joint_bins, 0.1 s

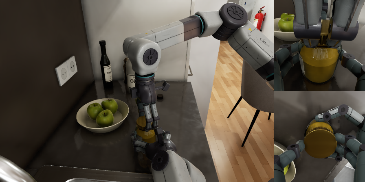R joints -26 147 45 87 -51 81 96, 604 -180 104, 1 -1 -100, -49 87 -1, 53, tips 0 -35 145, 12 35 147, -12 37 146. L joints 100 29 -87 106 -146 20 -37, 602 -175 49, 47 -86 -20, -88 -48 1, 65, tips 0 41 145, 12 -41 147, -12 -40 147. Torso joints 137. Camera 550 315 492, 14 -87 -48, -99 -13 -4

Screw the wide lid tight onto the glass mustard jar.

128 128 128 128 127 128 139 78 128 128 128 128 128 128 128 128 128 129 128 128 128 129 128 128 101 128 128 128 128 128 128 128 128 128 128
